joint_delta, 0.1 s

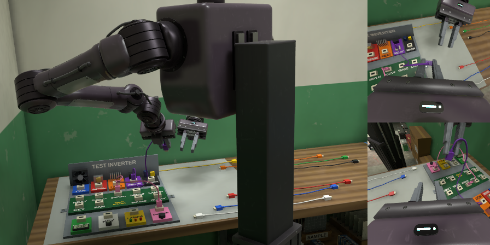R joints 57 62 -85 86 -71 45 -20, 354 -213 1010, -37 76 -53, 83 53 18, 30. L joints 70 31 -104 122 -28 -40 94, 357 -101 1051, 33 -60 -73, -85 -53 5, 17. Torso joints 905. Base. Camera -612 840 1442, 66 -71 -23, -74 -67 -5

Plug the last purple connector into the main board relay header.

R515555472543516433351500 L486450544463330451686483 B500500500
